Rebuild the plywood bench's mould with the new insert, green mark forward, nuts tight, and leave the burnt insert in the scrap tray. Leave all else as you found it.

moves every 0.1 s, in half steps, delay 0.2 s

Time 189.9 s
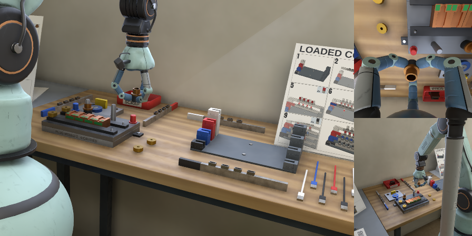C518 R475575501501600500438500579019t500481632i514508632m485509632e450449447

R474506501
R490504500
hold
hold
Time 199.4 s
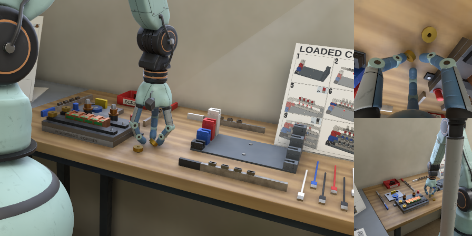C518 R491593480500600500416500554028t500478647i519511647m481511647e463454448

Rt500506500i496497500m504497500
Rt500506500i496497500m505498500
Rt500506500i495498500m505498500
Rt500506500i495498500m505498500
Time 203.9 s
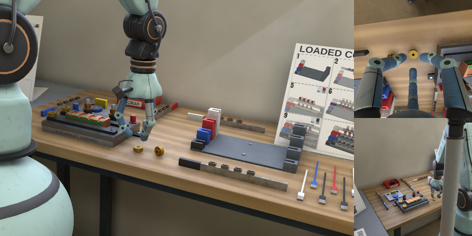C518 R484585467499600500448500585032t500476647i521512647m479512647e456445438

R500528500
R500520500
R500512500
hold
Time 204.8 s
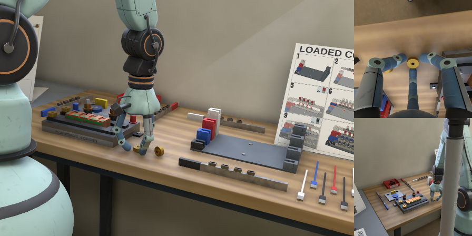C518 R484593467500600500448500585030t500478647i520512647m480512647e461450443

Rt500501500i495498500m503498500
Rt500502499i497498498m504498498
Rt500505497i494496496m507496496
Ri495497497
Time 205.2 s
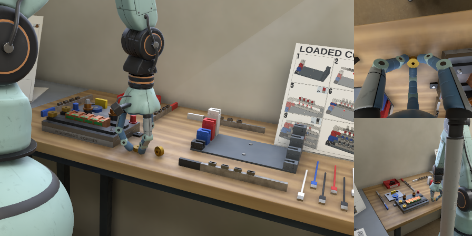C518 R484593467500600501448500585022t500481647i516509648m483510648e461450443

R500498500
R500486500499492498500
R500474500499482498500
R500458500500458500500
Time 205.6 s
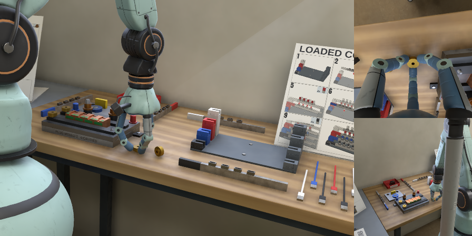C518 R484593467500600500447500585020t500482646i516509646m484509647e461450443

R499448503500434500500
R495450511500418500500
R489458520500410500500
R481474535499408498500
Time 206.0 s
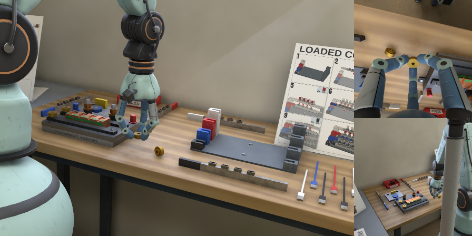C518 R484583467501600501420500559020t500482646i516509647m484509647e456445437

R474490550499410498500
R471498559498406501500
R468500559498408501500
R468500556500412500500
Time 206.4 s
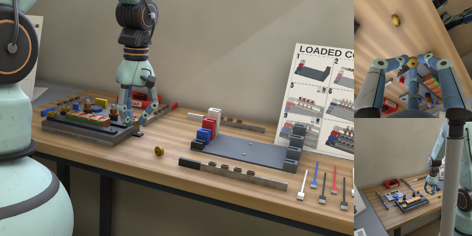C518 R479579476501600500400501494020t500482646i516509647m484509647e451443436

R472500551503420501500
R480502538501440502500
R487504524500460500500
R495504511500480500500
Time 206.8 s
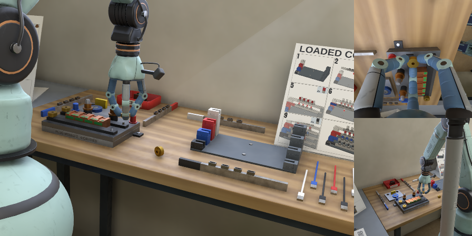C518 R473579487500600500422500437020t500482646i516509647m484509647e449445442

hold
R500500500503500501500
hold
R500500500500500500500
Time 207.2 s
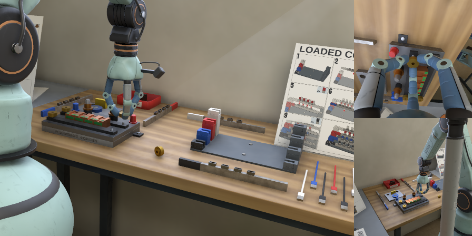C518 R472580490500600500431500427020t500482646i516509647m484509647e449446444

hold
Ri493497497m506495497
R501510497t500505498i492496496m507494496
R501518497
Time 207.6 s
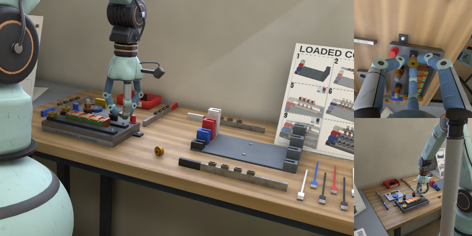C518 R472580490500600500432500427020t500482646i516509646m484509647e449446444

R502520499
R502516499t500506498i493496497
R500508500500506500500
R499502498500518500500
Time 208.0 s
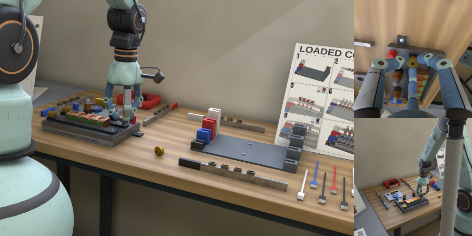C518 R472583489500600500431500427020t500482646i515509646m484508647e450448446

R499500498500556500500i494496497m509496496
R500500500498594501500
R502500499498614501500
R502502499500618500500
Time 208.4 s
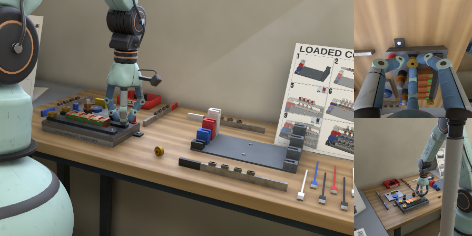C518 R472584489500600500413500450020t500482647i515508646m484509647e450448446

R500502500500618500500
R499500498500616500500
R502500499500616500500
R502502499500618500500m507493496
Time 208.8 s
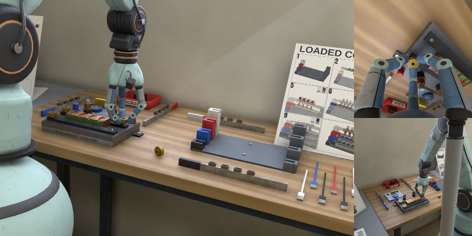C518 R472584489500600500406500535020t500483646i516508646m484510647e450448446

R502502499500618500500
R500500500501618502500
R500500500501618502500
R502500499500616500500
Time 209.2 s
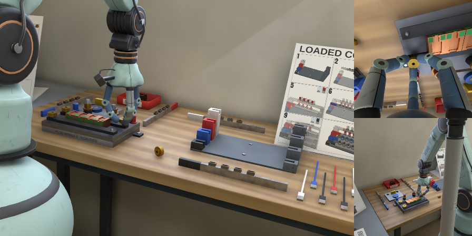C518 R472584489500600500466501594020t500483646i516509646m484510646e450448446

R502502499500616500500
R502502499500616500500i491497497m506494497
R502500499500618500500
R502500499500616500500
